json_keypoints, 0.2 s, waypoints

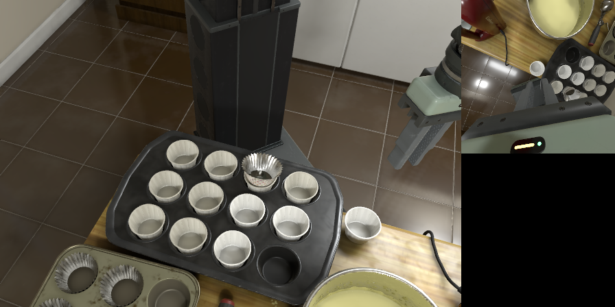R 602 -123 215, -2 -17 -99, -8 -98 17, 22. Camera 846 -535 729, -56 27 -78, 44 90 0
{"arm": {"points": [604.6, -102.4, 333.4, 603.9, -102.2, 211.5, 600.4, -143.5, 218.7]}}

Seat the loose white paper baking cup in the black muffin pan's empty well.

{"arm": {"points": [604.8, -101.0, 304.9, 603.9, -102.1, 183.1, 600.4, -143.3, 190.8]}}
